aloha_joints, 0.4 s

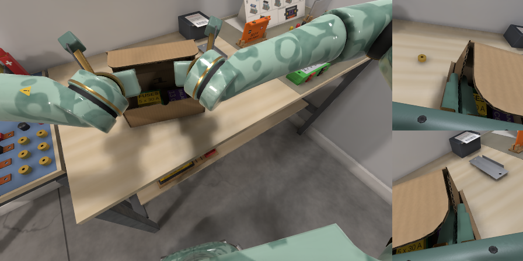R joints 113 30 -103 125 65 -111 143, 590 -98 136, 88 -4 -48, -8 -100 -5, 2. L joints 114 30 -105 126 65 -112 144, 584 100 137, 88 5 -47, 7 -100 3, 2. Torso joints 189. Base. Camera 205 -16 409, 55 -12 -82, -22 -98 0
[1.996, 0.520, -1.838, 2.207, 1.135, -1.948, 2.513, 0.02, 1.965, 0.519, -1.803, 2.179, 1.127, -1.933, 2.493, 0.02, 0.189, 0.000, 0.000, 0.000]

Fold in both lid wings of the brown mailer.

[1.968, 0.521, -1.861, 2.233, 1.060, -1.953, 2.529, 0.00, 1.949, 0.510, -1.833, 2.197, 1.069, -1.951, 2.498, 0.00, 0.188, 0.000, 0.000, 0.000]
